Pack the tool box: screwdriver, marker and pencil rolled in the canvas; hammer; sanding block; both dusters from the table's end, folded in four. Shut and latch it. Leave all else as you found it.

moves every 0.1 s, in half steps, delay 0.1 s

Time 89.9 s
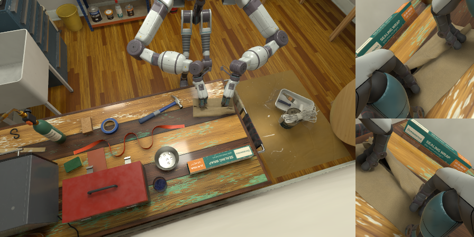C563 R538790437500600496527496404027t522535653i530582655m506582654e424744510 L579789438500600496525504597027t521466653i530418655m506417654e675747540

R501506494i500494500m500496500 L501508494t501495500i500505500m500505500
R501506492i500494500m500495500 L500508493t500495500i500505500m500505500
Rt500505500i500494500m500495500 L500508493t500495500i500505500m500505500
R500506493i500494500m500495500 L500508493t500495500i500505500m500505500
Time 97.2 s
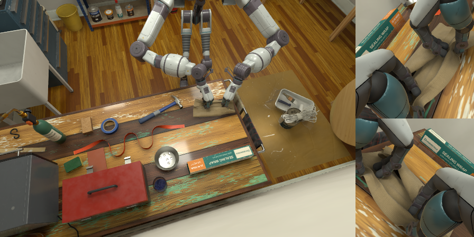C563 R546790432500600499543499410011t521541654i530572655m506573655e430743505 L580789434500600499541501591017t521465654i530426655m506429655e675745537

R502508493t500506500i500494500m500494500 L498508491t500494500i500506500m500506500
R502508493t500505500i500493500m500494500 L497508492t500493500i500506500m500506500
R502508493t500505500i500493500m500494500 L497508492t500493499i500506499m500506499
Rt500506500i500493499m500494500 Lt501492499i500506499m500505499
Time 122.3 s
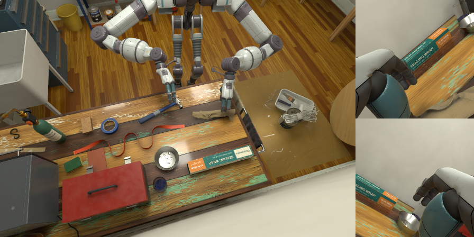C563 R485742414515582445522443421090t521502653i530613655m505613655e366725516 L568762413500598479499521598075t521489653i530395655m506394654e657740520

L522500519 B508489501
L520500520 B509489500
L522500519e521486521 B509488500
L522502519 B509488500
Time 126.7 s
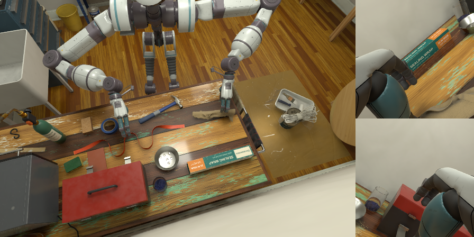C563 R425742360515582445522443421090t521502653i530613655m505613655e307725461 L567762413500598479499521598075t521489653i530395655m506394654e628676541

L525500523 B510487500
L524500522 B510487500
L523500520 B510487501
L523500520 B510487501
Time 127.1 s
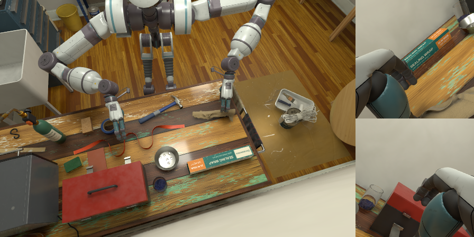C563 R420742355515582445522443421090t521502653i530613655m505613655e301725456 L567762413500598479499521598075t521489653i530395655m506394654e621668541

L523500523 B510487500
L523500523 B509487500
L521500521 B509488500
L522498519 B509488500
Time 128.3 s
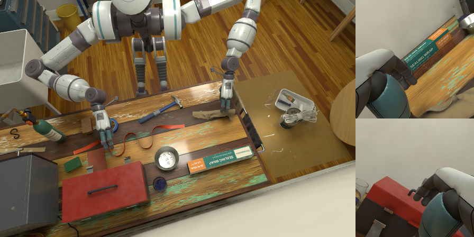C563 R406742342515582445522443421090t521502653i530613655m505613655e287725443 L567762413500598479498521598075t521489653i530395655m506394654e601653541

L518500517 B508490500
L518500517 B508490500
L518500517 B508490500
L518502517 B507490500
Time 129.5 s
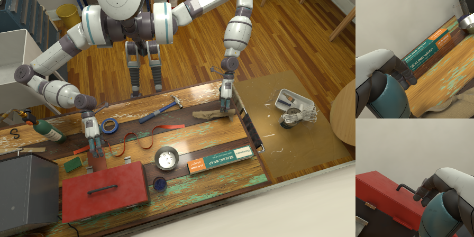C563 R395742332515582445522443421090t521502653i530613655m505613655e276725433 L567762413500598479498521598075t521489653i530395655m506394654e584647541

L511500511 B506493500
L511500511 B505493500
L513500510 B505493500
L513500513 B505494500
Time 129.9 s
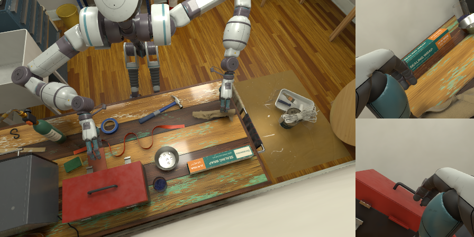C563 R392742329515582445522443421090t521502653i530613655m505613655e273725430 L566762413500598479498521598075t521489653i530395655m506394654e580646540

L511500511 B505494500
L512500509 B504494500
L510500507 B504495500
L507500510 B504495500
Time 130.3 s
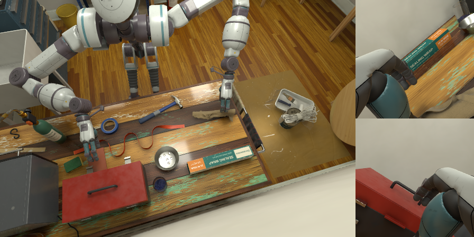C563 R390742327515582445522443421090t521502653i530613655m505613655e271725428 L566762413500598479498521598075t521489653i530395655m506394654e577645540

L509500508 B504495500
L509500508 B503496500
L508500507 B503496500
L508500507 B503496500
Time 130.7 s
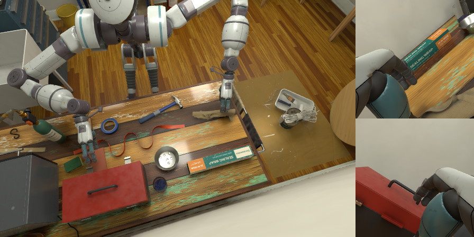C563 R388742325515582445522443421090t521502653i530613655m505613655e269725426 L566762413500598479498521598075t521489653i530395655m506394654e574644539

L506500505 B503496500
L504500505 B502497500
L504500505 B502497500
L505500504 B502498500
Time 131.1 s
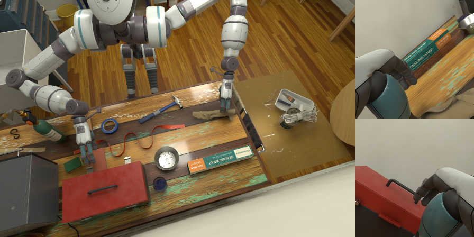C563 R386742324515582445522443421090t521502653i530613655m505613655e267725425 L566762413500598479499521598075t521489653i530395655m506394654e572644539

L505500504 B502498500
L505502504
B501498501
L501500502
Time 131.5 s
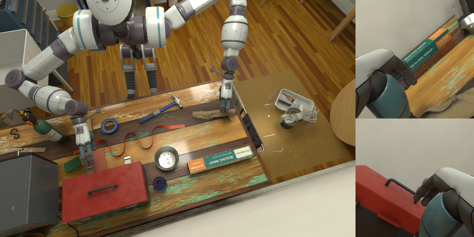C563 R386742323515582445522443421090t521502653i530613655m505613655e267725424 L566762413500598479498521598075t521489653i530395655m506394654e571644539

L501498502
hold
L501500502
hold
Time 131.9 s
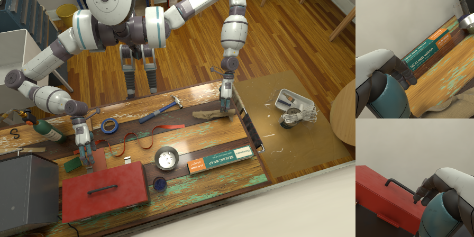C563 R386742323515582445522443421090t521502653i530613655m505613655e267725424 L567762413500598479498521598075t521489653i530395655m506394654e571643539

hold
L503502498t500498500i500501500
L525512483504500499500
L550524467508500501500t500493500i500504500m500502500
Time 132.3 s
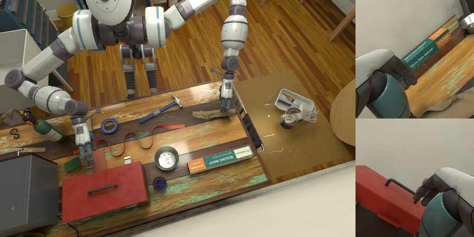C563 R386742323516582445522443421090t521502653i530613655m505613655e267725424 L569762412501598480498520598073t521488653i530395655m506394654e572643536

L560530457508502501500t500499500i500502500m500501500
L562530455510502500500t500497500i500502500m500501500
L560528459510500500500t500502500i500499500m500501500
L556526462509500498500t500502500
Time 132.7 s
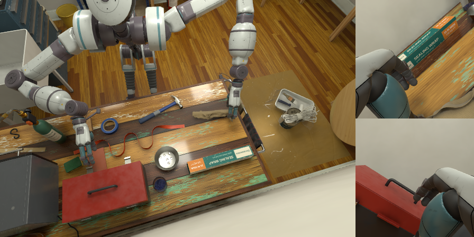C563 R386742323515582445522443421090t521502653i530613655m505613655e267725424 L582769403499599488499512599068t521485653i530397655m506395654e576639516

L556524462507500500500m500501500
L556526462507500500500e511504426
L538530474e512518453
L513534490502500499500e515530486
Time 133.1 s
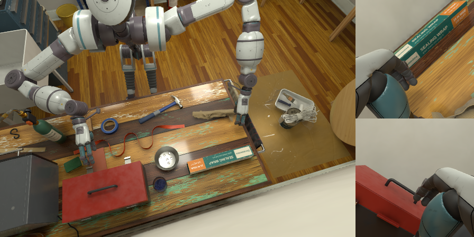C563 R386742323515582445522443421090t521502653i530613655m505613655e267725424 L593775396499600493500507600070t521487653i530397655m506396655e579640501

L500534500
L497534500
L496538501
L497536500
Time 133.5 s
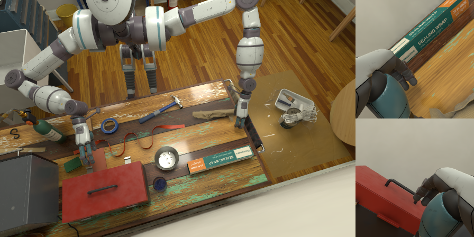C563 R386742323515582445522443421090t521502653i530613655m505613655e267724424 L592783396500600493499507600070t521487653i530397655m506396655e582647501

L489524499
L479510496
L472502496
L469500496
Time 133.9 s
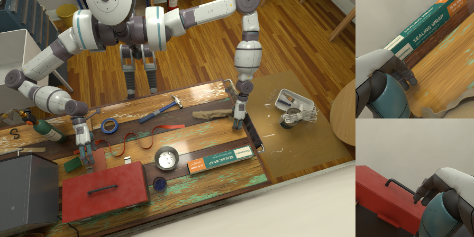C563 R386742323515582445522443421090t521502653i530613655m505613655e267724424 L588786395500600493500507600070t521487653i530397655m506396655e583651501

L472500496
L471502495
L471502495
L468500497
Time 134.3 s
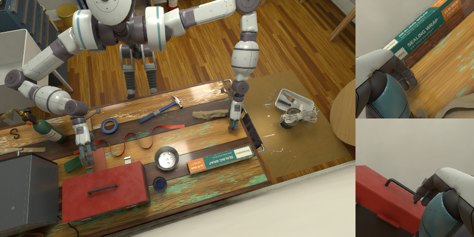C563 R386742323515582445522443421090t521502653i530613655m505613655e267724424 L582787394500600493499507600070t521487653i530397655m506396655e583651501

L465500497
L465500497
L466500496
L466498496
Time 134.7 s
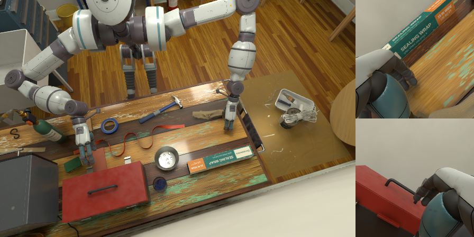C563 R386742323515582445522443421090t521502653i530613655m505613655e267724424 L575787393500600493499507600070t521487653i530397655m506396655e584652501

L466500496
L470500493
L471500495
L471500495
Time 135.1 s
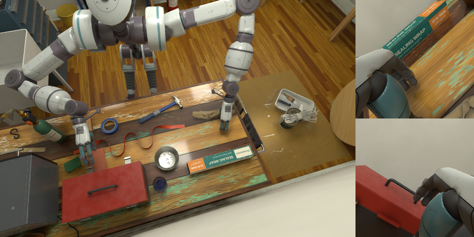C563 R386742323515582445522443421090t521502653i530613655m505613655e267724424 L568787392500600493499507600070t521487653i530397655m506396655e584653501

L468500494
L471500495
L480502497e500500490
L492502499e500498493
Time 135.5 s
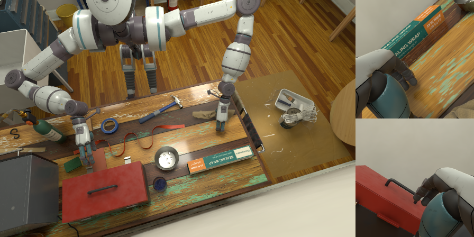C563 R386742323515582445522443421090t521502653i530613655m505613655e267725424 L562787391500600493499507600070t521487653i530397655m506396655e584654499

hold
hold
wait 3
L502500499
hold
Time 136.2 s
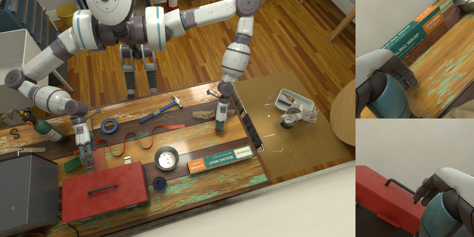C563 R386742323515582445522443421090t521502653i530613655m505613655e267725424 L562787391500600493499507600070t521487653i530397655m506396655e584654499

hold
hold
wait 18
L501498489
L500496477
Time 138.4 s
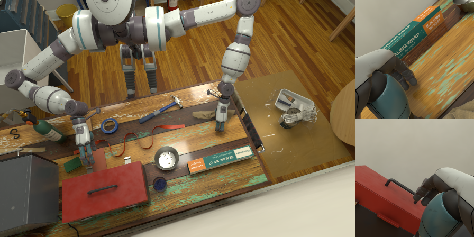C563 R386742323515582445522443421090t521502653i530613655m505613655e267725424 L562786390500600493499507600070t521487653i530397655m506396655e584654498

L499496473
L500490477t500498500i500502500m500502500
L501470494t500495500i500505500m500505500
L500448513t500499500i500501500m500501500
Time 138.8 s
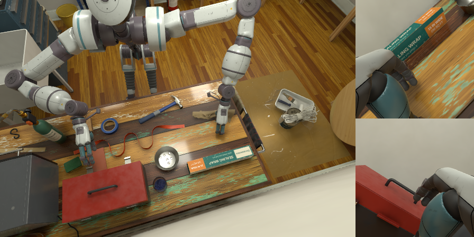C563 R386742323515582445522443421090t521502653i530613655m505613655e267725424 L562784386500600493499507600066t521485653i530399655m506398655e583651495

L498436524t501491500i500505500m500503500
L498438527t500499500i500502500
L496456538503500500500t500497500i500505500m500505500
L495474552506500501500t500497500i500505500m500505500
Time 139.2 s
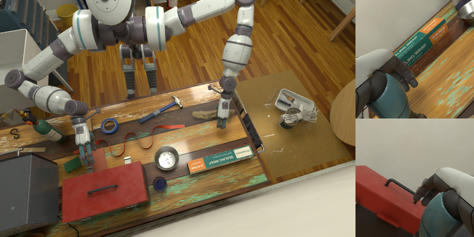C563 R386742323516582445522443421090t521502653i530613655m505613655e267725424 L562771393500600493499507600058t522481653i530403655m506402655e578637501

L492482559507500500500t500501500i500501500m500501500
L492482559507500500500t500489499i500507499m500503499
L492480559508500501500t500499500i500502500m500502500
L491482554t500497500i500503500m500502500
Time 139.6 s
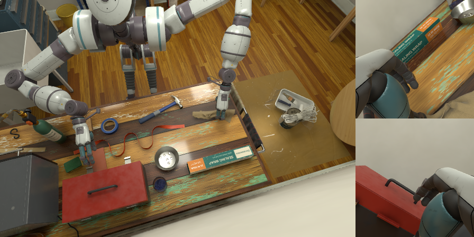C563 R386742323516582445522443421090t521502653i530613655m505613655e267725424 L560767406500600498499502600047t522474653i530409654m506406654e572628507

L496490534506500501500t500503500i500498500
L499498511503500500500
hold
hold
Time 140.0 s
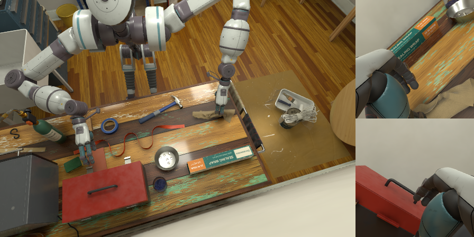C563 R386742323516582445522443421090t521502653i530613655m505613655e267725424 L559766410500600500499500600050t521477653i530407654m506406654e570625509

L507510502t500502500i500498500m500498500
L511518504497500500500t500506500i500494500m500495500
L515522503t500509500i500491500m500492500
L515522503t500511500i500490500m500490500
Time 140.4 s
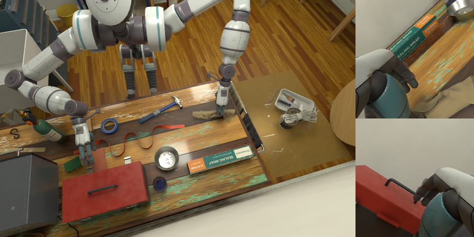C563 R386742323516582445522443421090t521502653i530613655m505613655e267725424 L561769411500600499499501600061t521483653i530401654m506401654e572629511

L512524503497500500500t500511500i500489500m500489500
L512524503t500508500m500492500
L512522503
L512524503497500500500
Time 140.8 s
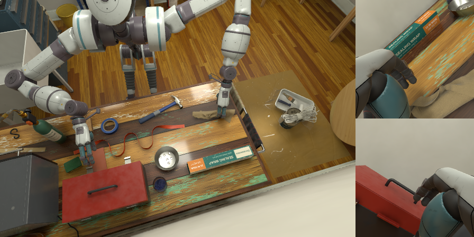C563 R386742323516582445522443421090t521502653i530613655m505613655e267725424 L564774411500600497499503600082t521493653i530391654m506390654e575635513

L507530502
L502536503500500500500
L500538503
L500538503
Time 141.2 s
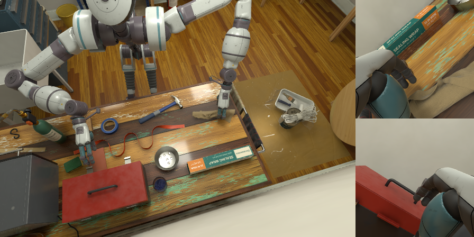C563 R386742323516582445522443421090t521502653i530613655m505613655e267725424 L565781412500600496499504600083t521494653i530390654m506390654e579644515

L500532503
L500524500
L500522500
L500520500
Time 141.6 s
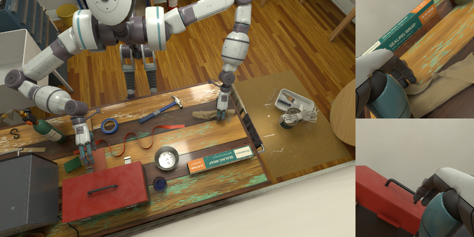C563 R386742323516582445522443421090t521502653i530613655m505613655e267725424 L565787412500600496499504600083t521494653i530390654m506390654e581650515

L500514500
hold
hold
hold
hold
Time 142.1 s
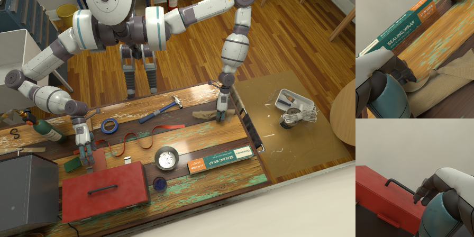C563 R386742323515582445522443421090t521502653i530613655m505613655e267725424 L565789412500600496499504600083t521494653i530390654m506390654e582652515

Lt500496500i500503500m500502500
Lt500493500i500507500m500505500
Lt500493500
Lt500495500i500506500m500505500
Lt500495500i500506500m500505500
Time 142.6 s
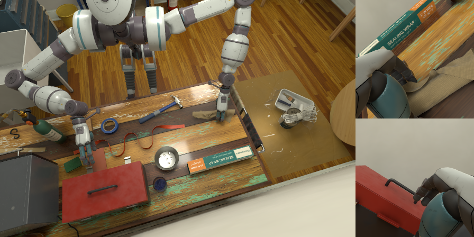C563 R386742323515582445522443421090t521502653i530613655m505613655e267725424 L565789412500600496499504600070t521487653i530398654m506395654e582652515

Li500505500m500505500
Lt500496500i500505500m500505500
Lt500496500i500505500m500505500
Lt500496500i500504500m500505500
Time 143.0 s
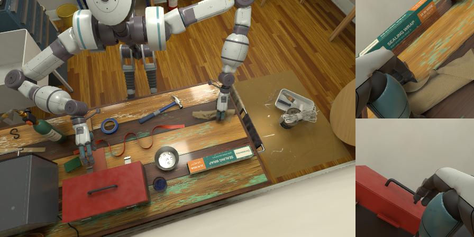C563 R386742323515582445522443421090t521502653i530613655m505613655e267725424 L565789412500600496499504600058t521482653i530404654m506402654e582652515

Lt500496500i500504500m500505500
Lt500496500i500504500m500505500
Lt500496500i500504500m500505500
Lt500496500i500504500m500505500
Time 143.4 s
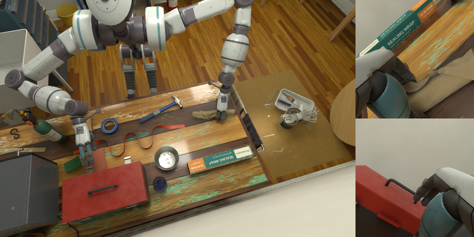C563 R386742323515582445522443421090t521502653i530613655m505613655e267725424 L565789412500600496499504600048t521477653i530409654m506408654e582652515

Lt500496500i500504500m500505500
Lt500496500i500504500m500505500
Lt500495500i500504500m500505500
Lt500499500i500505500m500505500
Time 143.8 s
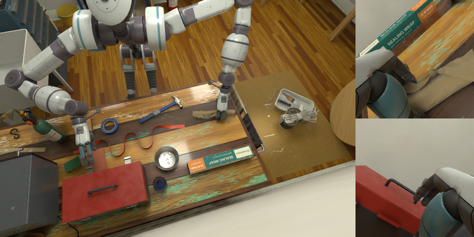C563 R386742323515582445522443421090t521502653i530613655m505613655e267725424 L565789412500600496499504600044t521476653i530412655m506413655e582652515

Li500505500m500506500
Li500505500m500506500
Li500506500m500507500
Li500506500m500507499
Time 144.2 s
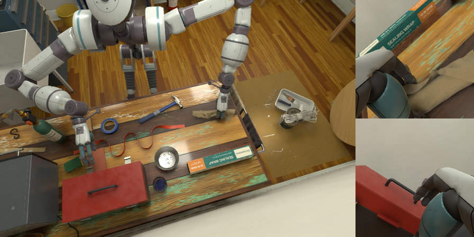C563 R386742323515582445522443421090t521502653i530613655m505613655e267725424 L565789412500600496499504600042t521479654i530416655m506417656e582652515

Li500507500m500503499
Li500508499
Li500504499m500503499
Lt501487498i500508497m500506498
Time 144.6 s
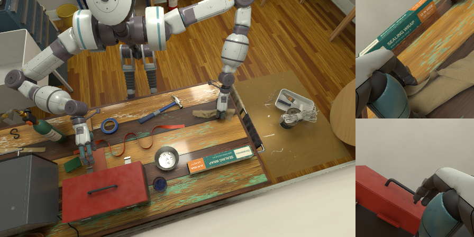C563 R386742323515582445522443421090t521502653i530613655m505613655e267725424 L565789412500600496499504600041t521481654i530419656m506420655e582652515

Lt501480497i499512496m500507497
Lt502475496i499515496m500508497
Li500512497m500505499
Lt501488497i500508498m500506499
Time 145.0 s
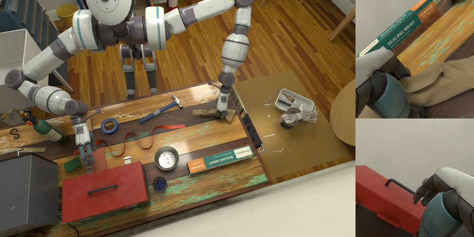C563 R386742323515582445522443421090t521502653i530613655m505613655e267725424 L565789412500600496499504600017t522465652i530429653m506425653e582652515

Lt501488497i500509498
Lt501487497m500507498
Lt500492499i500506499m500505499
Lt500496500i500504500
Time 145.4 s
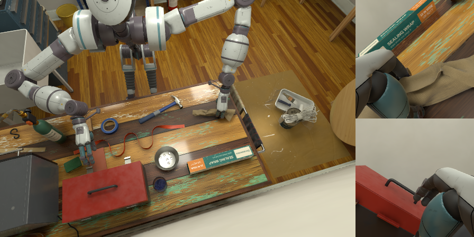C563 R386742323515582445522443421090t521502653i530613655m505613655e267725424 L565789412500600496500504600016t522465652i530430654m505427654e582652515

Lt500495499i500504499
Lt500493499i500505499m501505499
hold
hold
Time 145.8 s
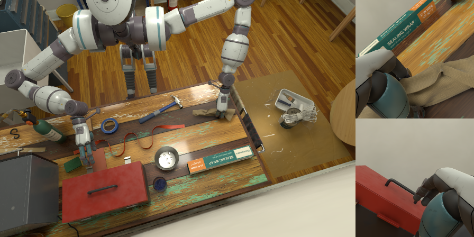C563 R386742323515582445522443421090t521502653i530613655m505613655e267725424 L565789412500600496499504600016t522466653i530431654m506429654e582652515

Lt500492499i499505499m500505499
hold
L500492500t500491498i500506498
L500480500t500490498i500507498m500505498
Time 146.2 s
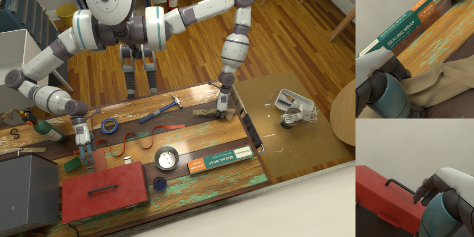C563 R386742323515582445522443421090t521502653i530613655m505613655e267725424 L565789412500600496499504600015t522466653i530431655m506430655e581651515

L500472500m500505498
L498470501
L500470500t501488498i500508498m500504499
L500470500t502487497i500509497m500504499
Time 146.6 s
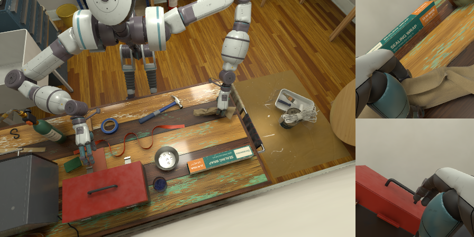C563 R386742323515582445522443421090t521502653i530613655m505613655e267725424 L565783412500600496499504600012t521465653i530432655m506433654e579645516

L500472500t502485496i499511496m501505498
L500472500t502483496i499513495m501505498
L500478500t502482495i499514495m500505498
Lt502481495m500505498
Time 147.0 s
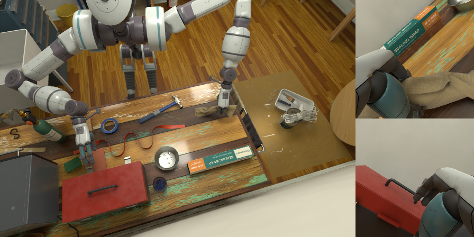C563 R386742323515582445522443421090t521502653i530613655m505613655e267725424 L565777412500600496499504600009t521463653i530432655m506436653e577639516

Li500514495
Li500515495
L500500500t502481495
Lm500505498
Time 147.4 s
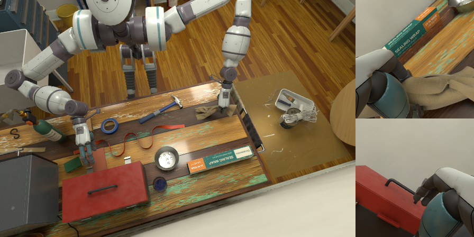C563 R386742323515582445522443421090t521502653i530613655m505613655e267725424 L565777412500600496499504600008t521463653i531432655m506436653e576639515

Li498515494
Lt502480495
Lm501505498
hold
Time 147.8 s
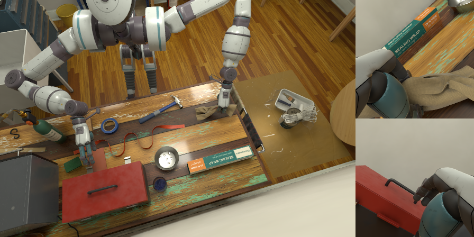C563 R386742323515582445522443421090t521502653i530613655m505613655e267725424 L565777412500600496499504600008t521463653i530432655m506436654e576639515

Li499516494
hold
hold
Lm500506498
